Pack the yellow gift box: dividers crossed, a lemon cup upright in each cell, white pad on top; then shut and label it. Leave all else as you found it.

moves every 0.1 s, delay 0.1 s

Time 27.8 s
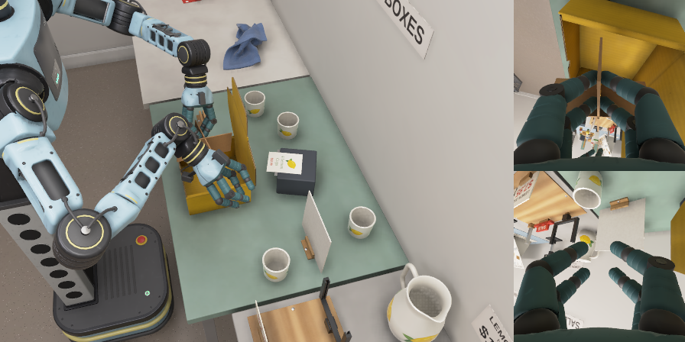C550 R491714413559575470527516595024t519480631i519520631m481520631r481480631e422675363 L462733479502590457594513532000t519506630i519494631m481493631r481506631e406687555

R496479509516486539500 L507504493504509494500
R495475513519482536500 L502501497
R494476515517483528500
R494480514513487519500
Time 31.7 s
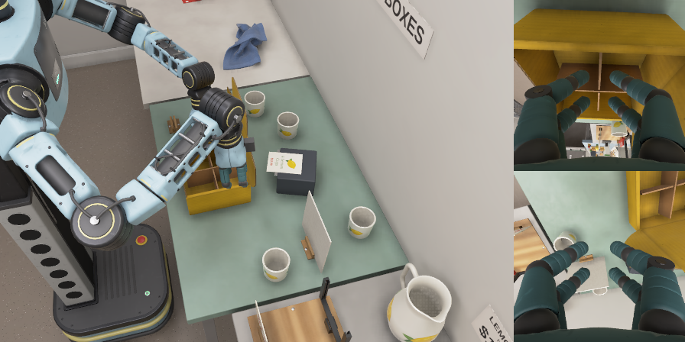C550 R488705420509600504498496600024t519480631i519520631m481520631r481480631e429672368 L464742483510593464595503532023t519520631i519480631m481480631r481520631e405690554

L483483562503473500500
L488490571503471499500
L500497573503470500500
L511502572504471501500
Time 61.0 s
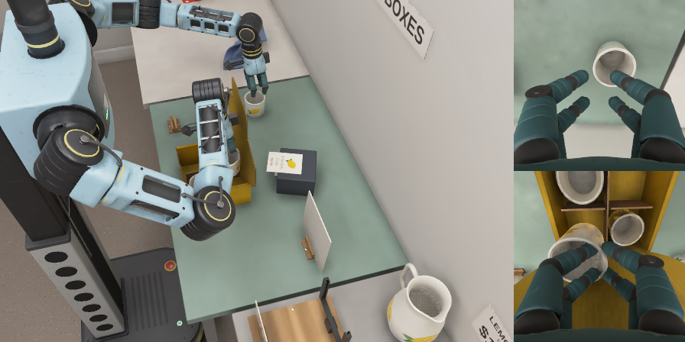C550 R479730465512599511477492597002t518492631i519510631m481510631r481493631e473689383 L502742540509600498476504597023t518520631i519480631m481480631r481520631e421679551

R506526498i499477487m499477487r499522487 L499505498
R504535498i499476487m499477487r499522487 L498515497
R502538498501499500500i499476487m499477487r499522487 L498523497
R499538498i499476487m499477487r499522487 L498525497501500500500
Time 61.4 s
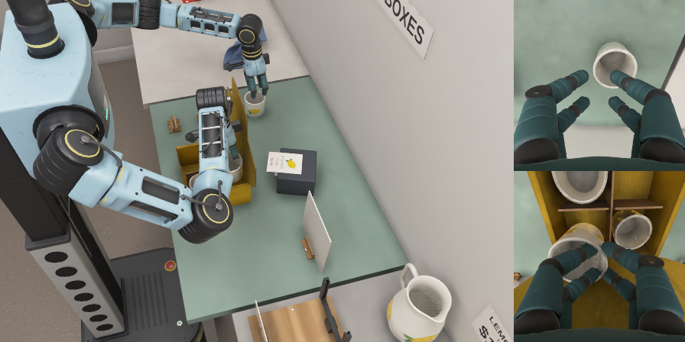C550 R481742464511599511477492597002t518492631i519510631m481510631r481493631e471692382 L502746539509600498476504597023t518520631i519480631m481480631r481520631e421680550

R499532498i499477487m499477487r499522487 L498522498
R498524499i499477487m499477487r499522487 L498518498
R499517499i498476487m498477487r498522487 L498515499
R499514499i498476487m498477487r498522487 L499513499
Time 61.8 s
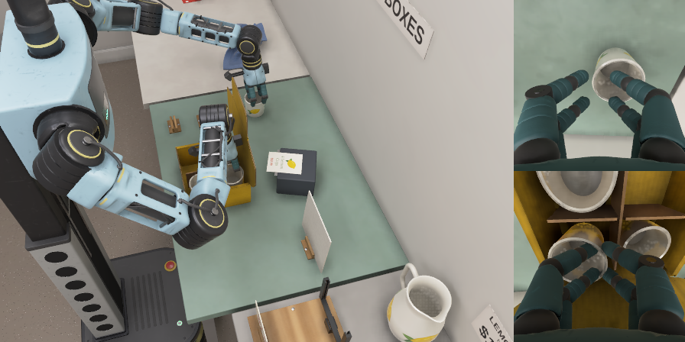C550 R481752464511599511476491597002t518492631i519510631m481510630r481493631e468694382 L501754539509600499476503597023t518520631i519480631m481480631r481520631e422683548

R499510499i498476487m498477487r498522487 L499509498
R499505499i498477487m498477487r498522487 L499505498
Ri498477487m498477487r498522487
Ri498476487m498477487r498522487
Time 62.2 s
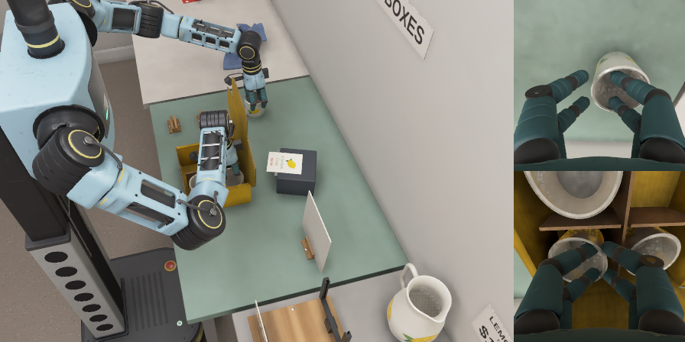C550 R481755464511599512476491597002t518492631i519510631m481510630r481493631e468695382 L501757539509600499477503597023t518520631i519480631m481480631r481520631e422684547

Rt501507497i499488495m499488495r499512495 Lt500494500i500506500m500504501r500494500
Rt500501500i500501500m500501500r500499500
Rt500498500i500502500m500502500r500498500 Lt500494500i500506500r500494500
R500500498t500496500i500504500m500504500r500496500 Lt500494500i500506500m500505500r500494500
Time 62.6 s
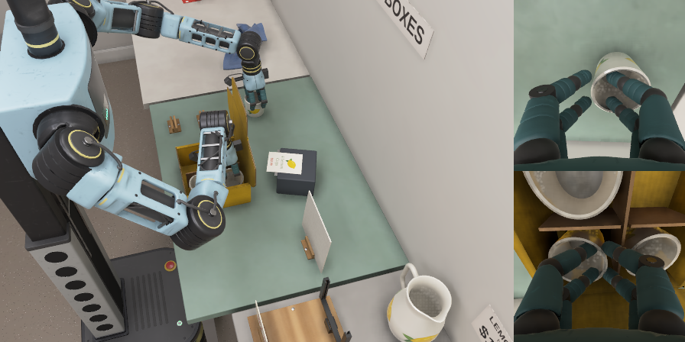C550 R480755464511599512476491597006t518490631i519512631m481512631r481490631e468695382 L501757539509600499476503597011t518513631i519486631m481483631r481514631e422684547

Rt500496499i500503499m500504499r500496499 Lt500494500i500506500m500506500r500494500
Ri500503500 Lt500494500i500506500m500506500r500494500
Ri500502500 Lt500499500i500501500m500506500r500494500
R499499499t500499500r500499500 Lt500496498i500506497m500505498r500495498
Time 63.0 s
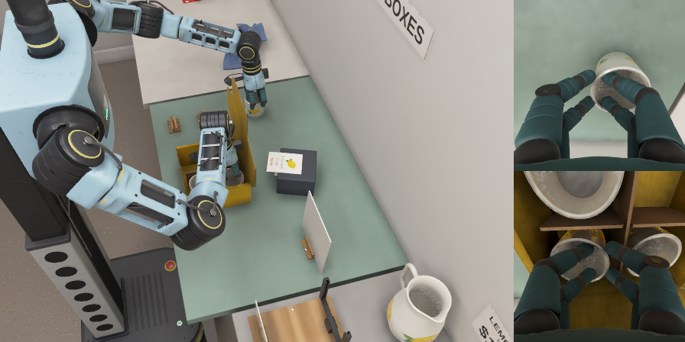C550 R481755464511599512476491597013t518486630i519515631m481516630r481487630e468695382 L501756539509600499476503597006t518510632i519488632m481488632r481510632e422684547

Lt501490495i500515493m500513494r500487493
Rm500499500 Lt501484492i500523488m500521489r500480488
Lt500488494i500519491m500517492r500484492
Lm500516492
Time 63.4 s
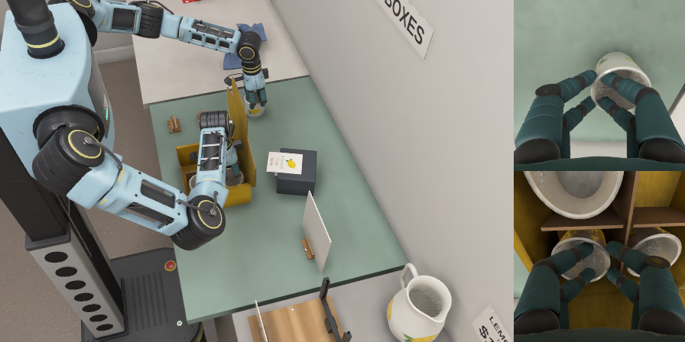C550 R481755464511599512476491597013t518486630i519516631m481516630r481487630e468695382 L501757539509600499476503597002t518508631i519490631m481490631r481507631e422684547

Lr500486493
Lt501489495
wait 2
R499489499m500499500 L499490499
R499477497500501500500t500494500i500506500m500505500r500493500 L499483499
R498466489500505500500m500506500 L500480499
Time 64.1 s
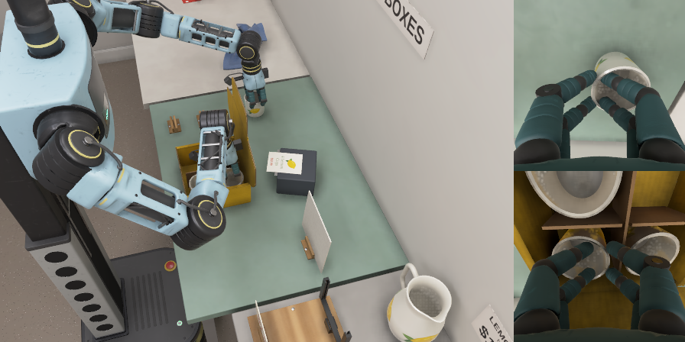C550 R481750464511599511477491597018t518483630i519518631m481517630r481484631e468694381 L501753539509600499476503597002t518508631i519490631m481490631r481508631e421683548

R497463478501510500500t500494500i500504500m500505500r500493500 L499483499
R495470457502520500500 L499489498t501487494i500520490m500518491r500483491
R494478437504529499500 Lt501486493i500523488m500520489r500481489
R497484424505534498500 L499497498t501484492i500525486m500522488r500479488
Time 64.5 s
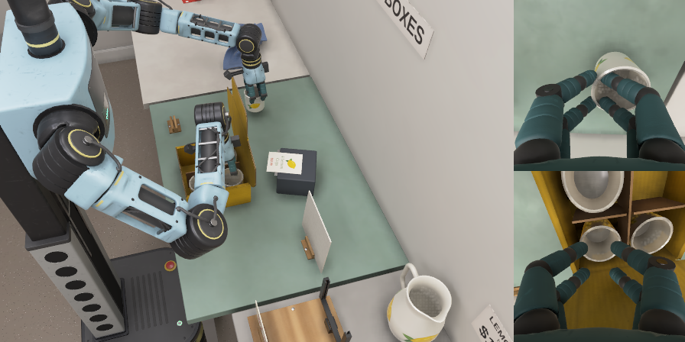C550 R479740449515598512501488599025t518479630i519521631m481521630r481479631e467693369 L501750539509600499476503597002t518508631i519490631m481490630r481507630e421682549

R503485421504536497500
R515484424502535496500e482477436
R529483430500534497500
R544482439498533498500
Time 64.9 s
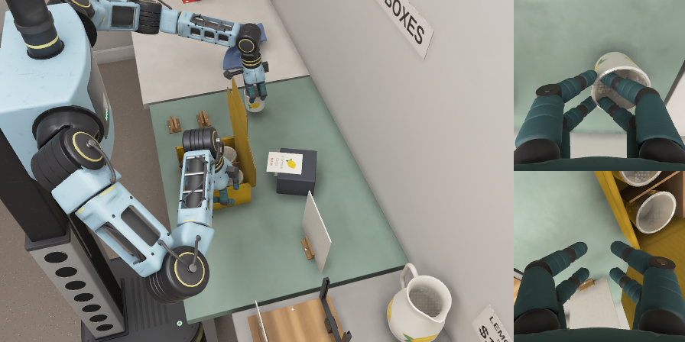C550 R485734423523597507541484590025t518479630i519521631m481521630r481479631e460687346 L501750539509600499476503597002t518508631i519490631m481490630r481507630e421682549

R556482449497534501500
R565481464496535503500
R572479479495536505500
R575478491495536507500
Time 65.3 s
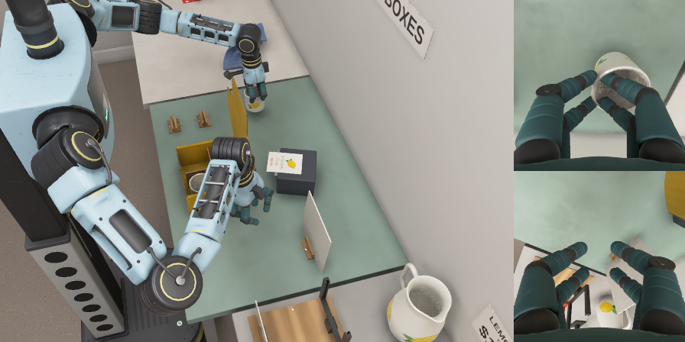C550 R508728410518598493575490566025t518479630i519521631m481521630r481479631e463681344 L501750539509600499476503597002t518508631i519490631m481490630r481507630e421682549

R574477499494536507500
R568479501495533506500
R559481502496529504500
R544487500497520501500
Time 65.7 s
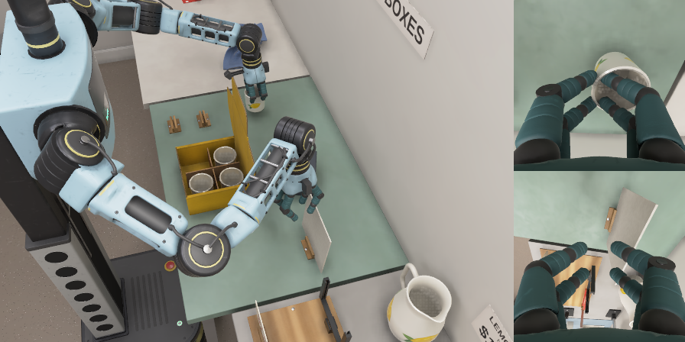C550 R532721410505599484595501533025t518479630i519521631m481521630r481479631e475679361 L502750539509600499476503597002t518508631i519490631m481490630r481507630e421682549

R529491500498513499500
R514495499
hold
hold
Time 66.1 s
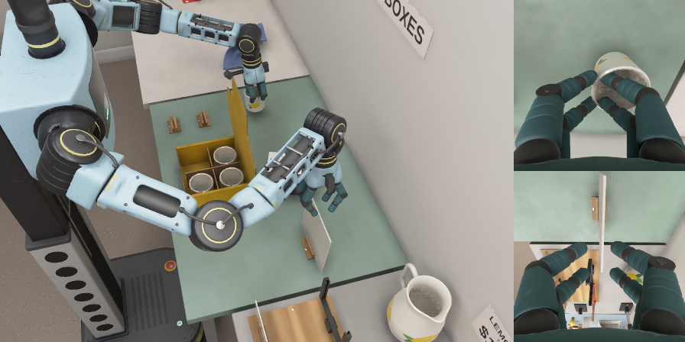C550 R537719409504598482597500525025t518479630i519521631m481521630r481479631e478676368 L501750539509600499476503597002t518508631i519490631m481490630r481507630e421682549

hold
hold
hold
R499500500
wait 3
R498511500500501500500
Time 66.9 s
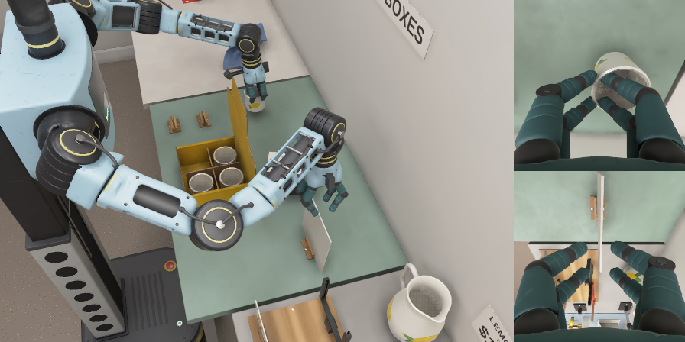C550 R537719410505598482597500525025t518479630i519521631m481521630r481479631e478676368 L501750539509600499476503597002t518508631i519490631m481490630r481507630e421682549

R498522500499501501500
R498528500
R499525500
R499521500
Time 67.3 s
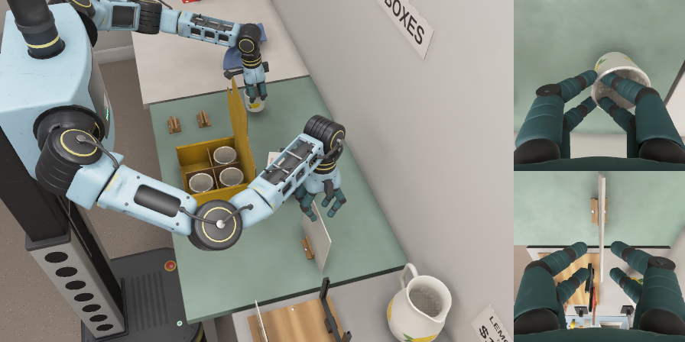C550 R537728410504598481597501524025t518479630i519521631m481521630r481479631e478679369 L501750539509600499476503597002t518508631i519490631m481490630r481507630e421682549

R498517499
R498515499
R499512499
R499508499
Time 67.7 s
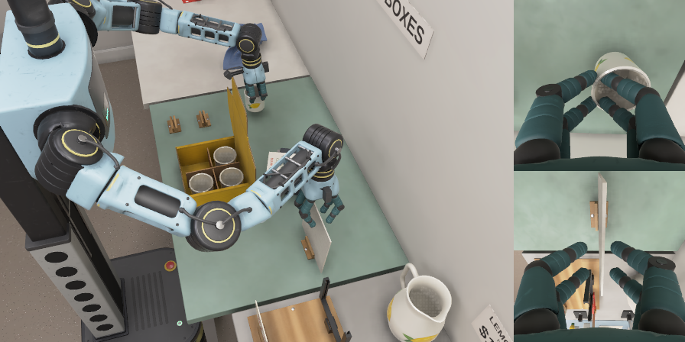C550 R537733410504598481597501524025t518479630i519521631m481521630r481479631e477681370 L501750539509600499476503597002t518508631i519490631m481490630r481507630e421682549

hold
hold
Rt500504500i500496500m500496500r500504500
hold
Ri500496500
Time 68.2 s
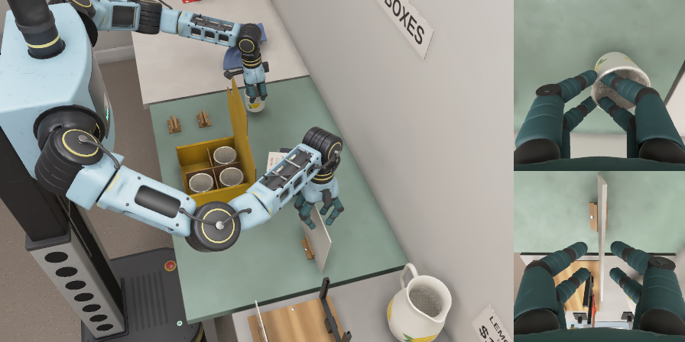C550 R537734410504598481597501524020t518482630i519518631m481519630r481481631e476681370 L501750539509600499476503597002t518508631i519490631m481490630r481507630e421682549

Rt500503500i500496500m500496500r500504500
Rt500503500i500496500r500504500
Rt500503500i500496500m500496500
Rt500503500i500496500r500504500
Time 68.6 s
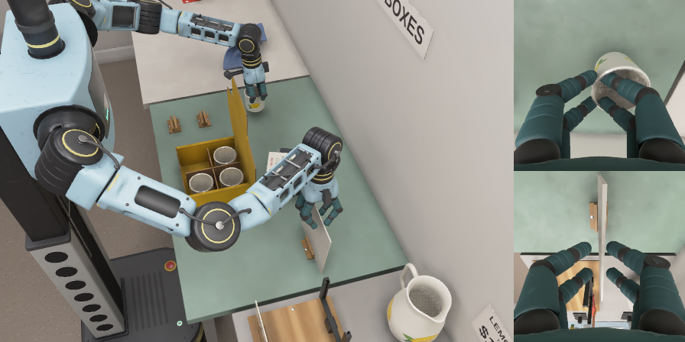C550 R537734410504598481597501524014t518485630i519515631m481516630r481485631e476681370 L501750539509600499476503597002t518508631i519490631m481490630r481507630e421682549

Rt500503501i500496501m500497501r500504501
Rt500503501i500496501m500497501
Rt500504500i500495500m500496500r500504500
Rt500505500i500494500m500495500r500505500
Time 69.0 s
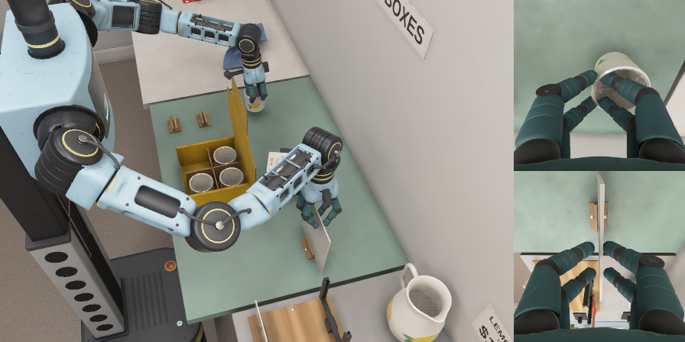C550 R537734410504598481597501524005t518489631i519510632m481512631r481489631e476681370 L501750539509600499476503597002t518508631i519490631m481490630r481507630e421682549

Rt500505500i500494500m500495500r500506500
Rt500505500i500498500m500495500r500505500
Rt500501500i500497499m500497500r500502500
Rt500506497i500488494m500491496r500510495
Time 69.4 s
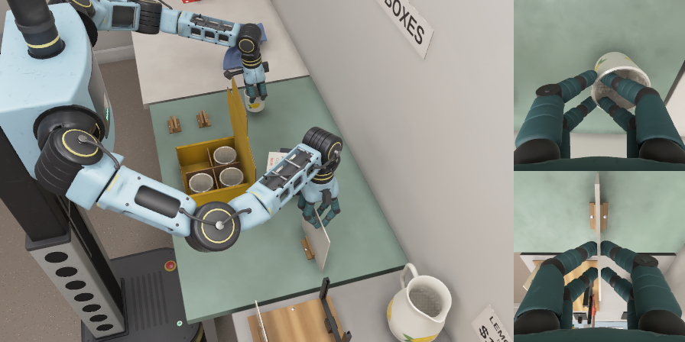C550 R537734410504598481597501524000t518492632i519508632m481508632r481492632e476681370 L501750539509600499476503597002t518508631i519490631m481490630r481507630e421682549

Rt500512493i500479488m500482490r500518489
Rt500516491i500474484m500477486r500524485
Rr500523486
R499497499i500475485
R499487499
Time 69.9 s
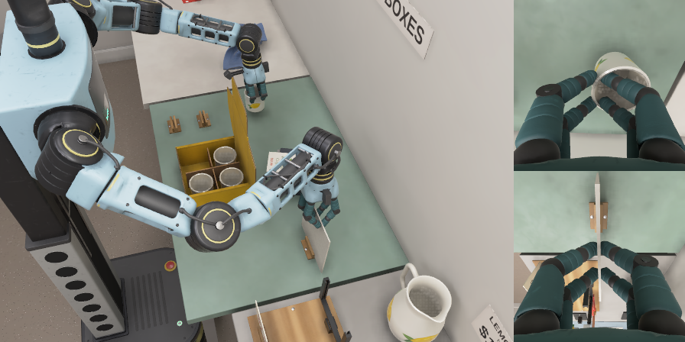C550 R537734410504598481597501524000t518493630i519506631m481507631r481493631e476681370 L501750539509600499476503597002t518508631i519490631m481490630r481507630e421682549

R499476498501499500500
R501473495506493497500e501491483
R503476490513486494500
R504484484521476490500
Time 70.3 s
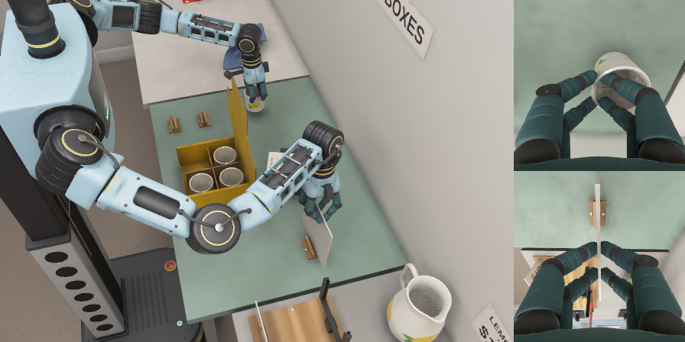C550 R538726408510599490594494534000t518493630i519506631m481507631r481493631e476679364 L501750539509600499476503597002t518508631i519490631m481490630r481507630e421682549

R504489479528468487500
R502491478532463484500
R501490478534462483500
R499490480533465483500
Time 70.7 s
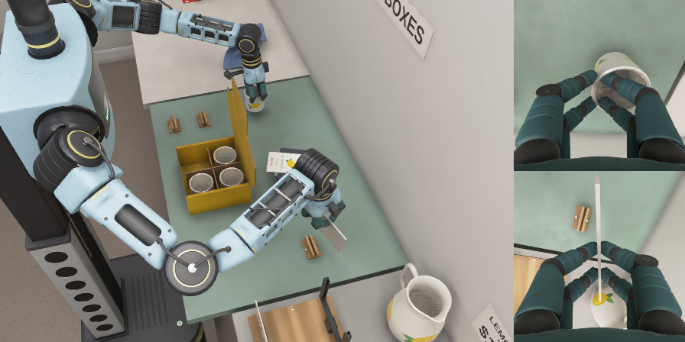C550 R539723402522591534568460562000t518493630i519506631m481507631r481494631e464679343 L501750539509600499476503597002t518508631i519490631m481490630r481507630e421682549

R498490481530468483500
R496491482528471484500
R495491482526473484500
R493492481526473484500
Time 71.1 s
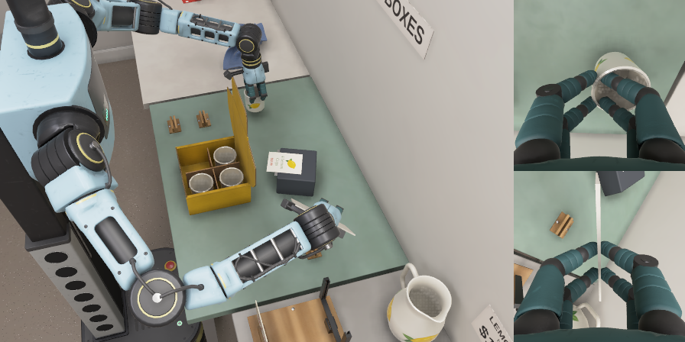C550 R538719397519570569535429562000t518493630i519506631m481507631r481494631e454679334 L501750539509600499476503597002t518508631i519490631m481490630r481507630e421682549

R491493480526473484500 L499499500
R489494478526472484500
R488495478525473484500
R489496482520478487500
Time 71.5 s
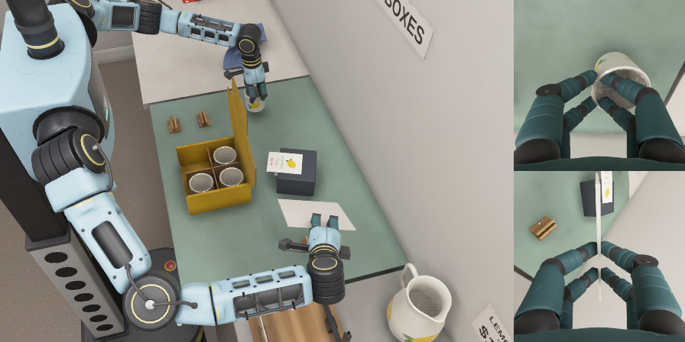C550 R534717390506546589505411546000t518493630i519506631m481507631r481494631e454684338 L501750539509600499476503597002t518508631i519490631m481490630r481507630e421682549

R491497488513485491500
R494497495507491496500
hold
hold
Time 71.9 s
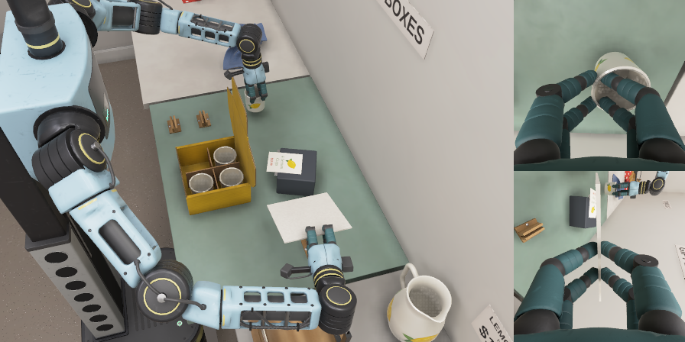C550 R532716387497534594492406534000t518493630i519506631m481507631r481494631e458685342 L501750539509600499476503597002t518508631i519490631m481490630r481507630e421682549

R498500500499500500500
hold
hold
B499500500
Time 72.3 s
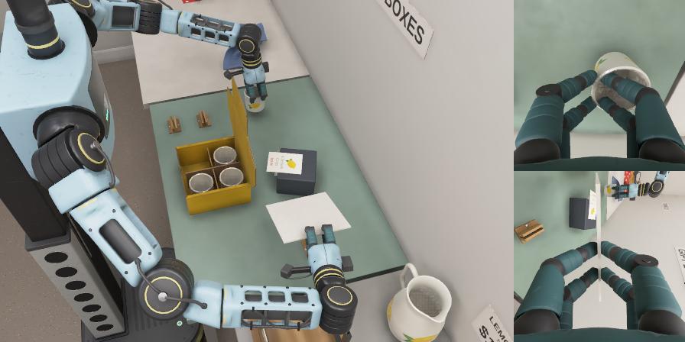C550 R532716387497535594492407535000t518493630i519506631m481507631r481494631e458685342 L501750539509600499476503597002t518508631i519490631m481490630r481507630e421682549

B491504500
B478509501
B464515501
B455518501
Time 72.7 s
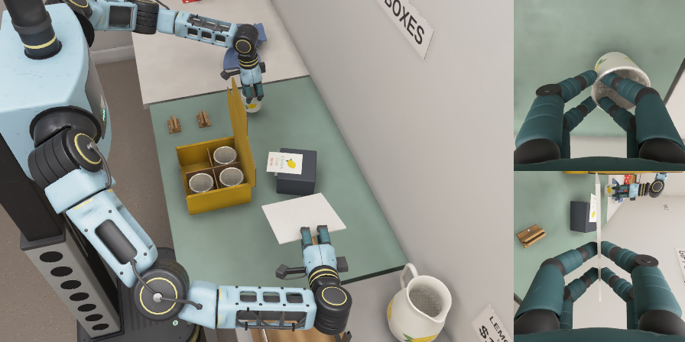C550 R522717389496535594492407535000t518493630i519506631m481507631r481494631e449685343 L491750540509600499476503597002t518508631i519491631m481490630r481507630e412682551

B454519501
B461516501
B475510501
R507504500
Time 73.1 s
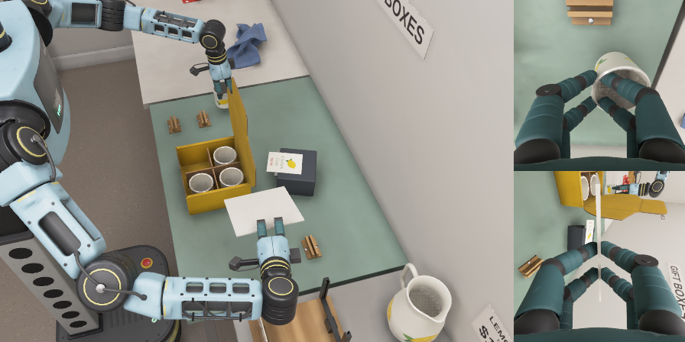C550 R504715392497535593491407535000t518493630i519506631m481507631r481494631e432685347 L473749544510599499476503597002t518508631i519491631m481490630r481507630e395682553

hold
hold
hold
hold
